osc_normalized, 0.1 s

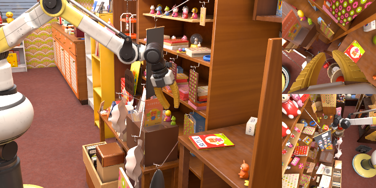R 282 -751 835, 25 -26 -93, 0 -96 27, 25. Camera -899 -1091 1295, 88 36 -31, 38 -92 0

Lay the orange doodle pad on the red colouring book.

[0.062, 0.043, 0.025, 0.077, -0.013, -0.070, 0.61]
